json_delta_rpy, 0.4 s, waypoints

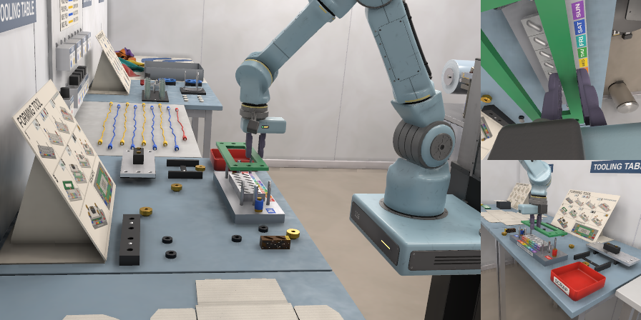R 472 -66 115, 0 0 -100, -100 -2 0, 18. Base. Camera 748 1255 480, -18 -94 -27, -98 17 7

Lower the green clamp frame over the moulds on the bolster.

{"arm": {"position": {"x": -13.1, "y": 21.6, "z": -12.6}, "rotation": {"roll": -0.1, "pitch": -0.1, "yaw": 0.3}, "grip": 0.01}, "base": {"forward": 0.0, "left": -0.5, "turn_left": 0.0}}
